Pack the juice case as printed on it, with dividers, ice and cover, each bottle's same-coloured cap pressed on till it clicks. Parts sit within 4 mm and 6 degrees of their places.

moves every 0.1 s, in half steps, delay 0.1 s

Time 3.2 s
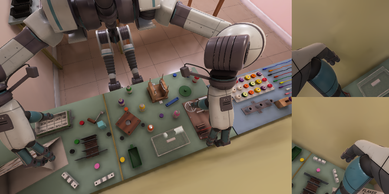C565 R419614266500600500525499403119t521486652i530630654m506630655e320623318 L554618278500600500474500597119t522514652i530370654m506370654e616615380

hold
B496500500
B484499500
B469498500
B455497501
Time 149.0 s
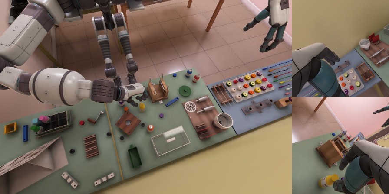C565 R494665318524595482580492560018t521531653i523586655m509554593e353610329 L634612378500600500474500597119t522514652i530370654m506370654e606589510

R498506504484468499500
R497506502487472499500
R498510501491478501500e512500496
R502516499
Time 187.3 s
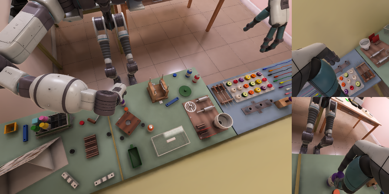C565 R466672325499600499529501596009t522537653i524577655m509556579e358604327 L634612378500600500474500597119t522514652i530370654m506370654e606589510

hold
R500504500t502511497i501491498
R500508500t502509498i501492498
Rt500503499i500497499
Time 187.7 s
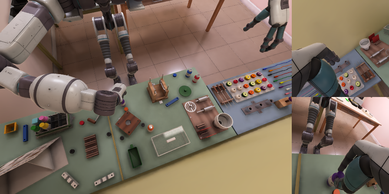C565 R466673325500600499529502596009t522537653i524577655m509556579e358604327 L634612378500600500474500597119t522514652i530370654m506370654e606589510

Rt499499500i500501500
hold
Rt500499500i500501500
Rt500499500i500501500
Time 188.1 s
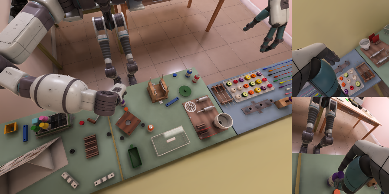C565 R466673325500600499529501596011t521535653i523578655m509556579e358604327 L634612378500600500474500597119t522514652i530370654m506370654e606589510

R500498500t501497500i500503500
R500484500t500494500i499507500m500499503
R502470499t500502500i500499500m500499514
R503474498t499506500i500496500
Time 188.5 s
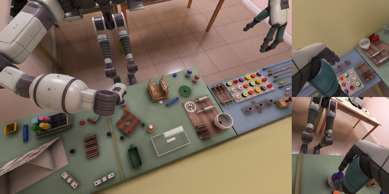C565 R466671325500600499529501596017t522531653i523583655m509555580e358604327 L634612378500600500474500597119t522514652i530370654m506370654e606589510

R504490499t500506500i500495500
R504500499t500505500i500495500
Rt500501500i500499500
Rt501504499i501495499m500500499
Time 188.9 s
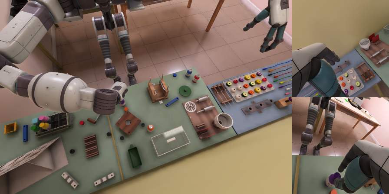C565 R467669325500600499529501596007t521538653i523577655m509555592e358603327 L634612378500600500474500597119t522514652i530370654m506370654e606589510

R500502500t500501500i500499500m500500501
R500504500
R500506500t500503499i500497499m500500499
R500510500t499500500i500499500m499500500
R500516500t500501500i500499500e500502500
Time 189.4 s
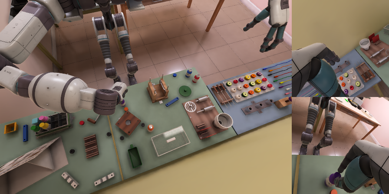C565 R467670325500600499529501596004t522540653i524575655m509555593e358603327 L634612378500600500474500597119t522514652i530370654m506370654e606589510

R500524500t501505499i501495499m500500498e500506500
R499532498m501500496e500512500
R499532498
R499532498t500505499m500500496
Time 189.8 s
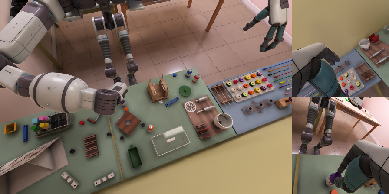C565 R467671325500600498529502596004t521540653i524574654m508555591e358603327 L634612378500600500474500597119t522514652i530370654m506370654e606589510

hold
hold
R499514498
R499500498t500504499i500497499m500500499
R499496498502500499500t500501500i500499500m500500499
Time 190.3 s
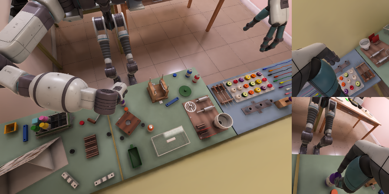C565 R467670325500600498529502596004t521540653i524574654m509555587e358603327 L634612378500600500474500597119t522514652i530370654m506370654e606589510

R499494498t500499500i500501500m500500501
R497492500t500498500m500500501
R500492500t500498500i500502500
R500494500t500495500i499506500m500500502
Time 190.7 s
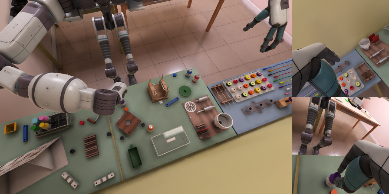C565 R467669325500600499529501596004t521539653i524574654m509555587e358603327 L634612378500600500474500597119t522514652i530370654m506370654e606589509

R500494500t500492500i498510500m500500503
Rm500499504
Rm500500503
Rm500500502
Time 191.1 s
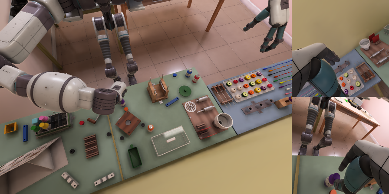C565 R467668325500600499529501596015t521532653i523583654m509555590e358603327 L634612378500600500474500597119t522514652i530370654m506370654e606589510

Ri500501500m500500502
R500498500500502500500e500492500
R500488500500510500500t500500501e494486502
R500476500500518500500
R500478500499528498500
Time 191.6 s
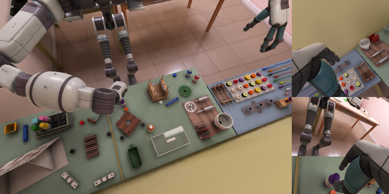C565 R467667325500600499532501595018t521531653i523585654m509554593e357601327 L634612378500600500474500597119t522514652i530370654m506370654e606589510

R499486498500534500500
R497494500502538499500e461490514
R499498498502538499500
R499500498500538497500
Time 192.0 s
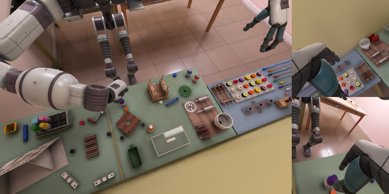C565 R467663325500600499553501585018t521531653i523585654m509554593e350599329 L634612378500600500474500597119t522514652i530370654m506370654e606589510

R500502500499538498500
R497504500500540500500
R499508498502538499500e466492515
R499516498500530497500
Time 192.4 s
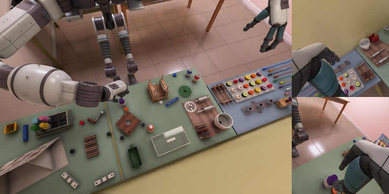C565 R466664324499600499575501566018t521531653i523585654m509554593e343598332 L634612378500600500474500597119t522514652i530370654m506370654e606589510

R500520500499522498500
R500514500500512500500
hold
R500502500
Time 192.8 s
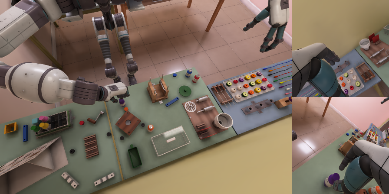C565 R466667324500600499585501552018t521531653i523585654m509554593e339598334 L634612378500600500474500597119t522514652i530370654m506370654e606589510

hold
hold
hold
R500520500
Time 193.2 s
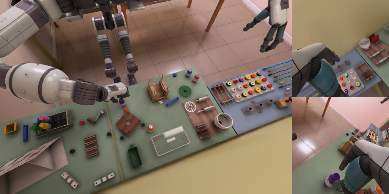C565 R466667324500600499585501552018t521531654i523585654m509554593e339598334 L634612378500600500474500597119t522514652i530370654m506370654e606589510

R501538502500502500500t501503500
R501534502t500506500i500496501
R500514500
R500504500t500505500i500495500
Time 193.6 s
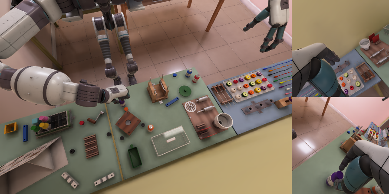C565 R466673324500600499586501551013t521535654i523584655m509554593e339601334 L634612378500600500474500597119t522514652i530370654m506370654e606589510

Rt500505500i501494500
Rt500502500i501493500
Rt500503499i500496499
Rt501507497i501492497m500500497
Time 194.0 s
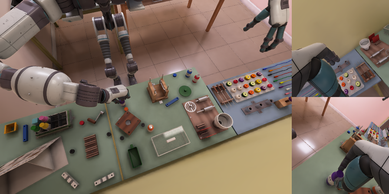C565 R467673324500600499586501551009t521537654i523579656m509554593e339601334 L634612378500600500474500597119t522514652i530370654m506370654e606589510

R497496500t502513496i502489496m500499496e498494501
R492474499500502500500e489482505
R482450496500506500500t501512497m500500496e478472511
R453440490500514500500m500500496e448470528
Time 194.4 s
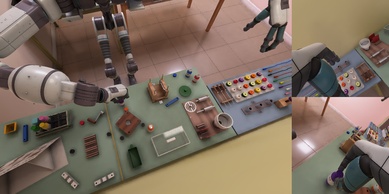C565 R465670324500600499586501550007t522538653i524578655m509554589e338600334 L634612378500600500474500597119t522514652i530370654m506370654e606589510

R424444481500522500500m500500496e420474546
R403458476502528499500m500500496e403484561
R395476475502532499500e402490569
R392490475500532500500m500500496e404498575
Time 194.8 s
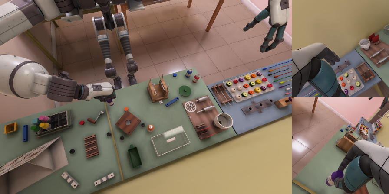C565 R449659320500600499594500535007t521538653i524578655m509554584e323594343 L634612378500600500474500597119t522514652i530370654m506370654e606589510

R394496474501532502500e416500574
R393500476501532502500m500500497
R394498474500532500500
R392500475498532501500m500501498
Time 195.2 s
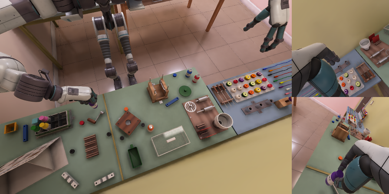C565 R426659315500600499599500511007t521538653i524578655m509554581e304595360 L634612378500600500474500597119t522514652i530370654m506370654e606589510

R395500475501532502500
R395500475501532502500
R394500474500532500500
R392500475498532501500
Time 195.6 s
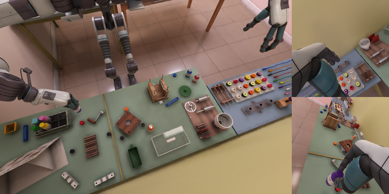C565 R402659310500600500599500487008t521538653i524578655m509555579e290598377 L634612378500600500474500597119t522514652i530370654m506370654e606589510

R393502476500532503500
R395504475500532503500
R401508476500530500500
R421512481500524500500
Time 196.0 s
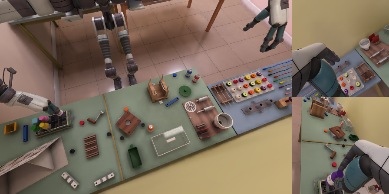C565 R379659304500600500593500464008t521538653i524578655m509555579e281600393 L634612378500600500474500597119t522514652i530370654m506370654e606589510

R449516488498516501500
R475512493
hold
hold
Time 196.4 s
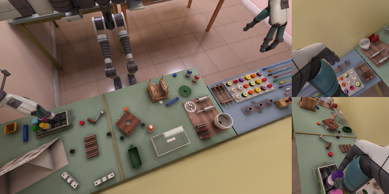C565 R370662302500600499589500455008t521538653i524578655m509555579e278601401 L634612378500600500474500597119t522514652i530370654m506370654e606589510

hold
hold
hold
hold
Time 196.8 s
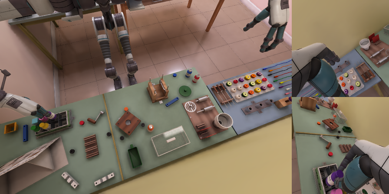C565 R370662302500600499589500455008t521538653i524578655m509555579e278600401 L634612378500600500474500597119t522514652i530370654m506370654e606589510

hold
R500514500501500502500
R498532501504500502500
R497542500
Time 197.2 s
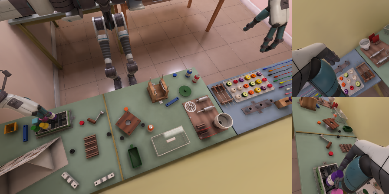C565 R370664302499600500589501455008t521538653i524578655m509555579e278601401 L634612378500600500474500597119t522514652i530370654m506370654e606589510

R499542498
R500530500
R501518502
hold
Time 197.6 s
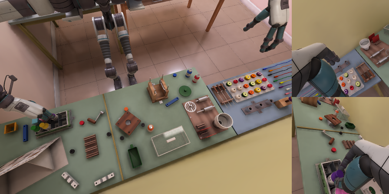C565 R369672302499600501589502455008t521538653i524578655m509555579e279601399 L634612378500600500474500597119t522514652i530370654m506370654e606589510

hold
hold
hold
Rt502508498i501492498m500501500
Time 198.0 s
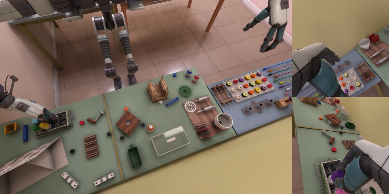C565 R370672302499600501589502455008t521538653i524578655m509555579e279601399 L634612378500600500474500597119t522514652i530370654m506370654e606589510

R500498500t500502500i500498500m500501500
Rt500499500i500501500m500499500
Rm500499500
Rt500499500i500501500
